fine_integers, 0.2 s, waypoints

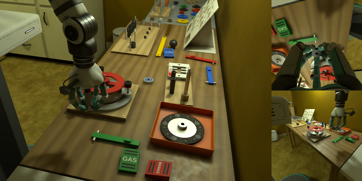R 495 -73 141, 0 0 -100, -46 89 0, 24, tips 0 -20 146, 18 -6 145, 12 17 146, -11 16 146, -19 -6 146. Camera 787 -616 613, -21 80 -56, 96 27 2
49503,-7270,14105,-7510,30461,18,2372,0,-1968,14591,1838,-602,14526,1187,1651,14609,-1132,1595,14554,-1894,-647,14574

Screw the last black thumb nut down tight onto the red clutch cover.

47859,-4521,14031,-9751,29832,17,872,0,-971,14097,653,-247,13845,244,424,13807,-398,491,13862,-537,-139,13893
